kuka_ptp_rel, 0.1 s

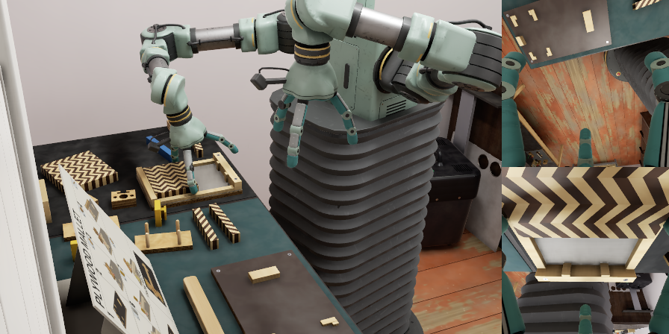R joints 83 41 -92 111 -112 105 -9, 387 -163 46, -30 9 -95, -69 -71 15, 142, tips 0 -96 138, 83 48 138, -82 48 138. L joints 128 50 -102 98 -111 130 -89, 451 297 322, 0 0 -100, 0 -100 0, 142, tips 0 82 147, 71 -41 147, -71 -41 147. Torso joints 349. Base. Camera 1146 1043 812, -53 -70 -47, -80 60 0

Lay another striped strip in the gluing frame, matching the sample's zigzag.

R: PTP_REL {A1 1.23, A2 0.45, A3 0.38, A4 0.58, A5 0.78, A6 1.02, A7 -0.21}
